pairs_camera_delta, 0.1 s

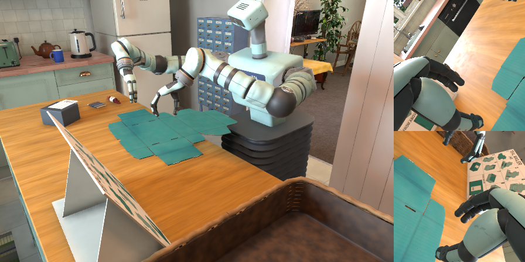R -245 -127 1146, 4 94 34, 29 31 -91, 50, tips 13 8 104, 18 70 105, 3 70 105. L -103 -63 999, -7 92 39, 96 -5 29, 49, tips 13 -9 105, 18 -70 105, 3 -70 105. Base. Camera 522, -1 -91 -41

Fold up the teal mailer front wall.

R: position x=+0 y=+1 z=-1 rotation rx=+0.2 ry=+0.0 rz=+0.1 grip=-1 thumb thumb_x=+0 thumb_y=+0 thumb_z=+0 index index_x=+0 index_y=+0 index_z=+0 middle middle_x=+0 middle_y=+0 middle_z=+0 | L: position x=+0 y=+1 z=-1 grip=+1 thumb thumb_x=+0 thumb_y=+0 thumb_z=+0 index index_x=+0 index_y=+0 index_z=+0 middle middle_x=+0 middle_y=+0 middle_z=+0 | base forward=-4 left=-42 turn_left=-2.0
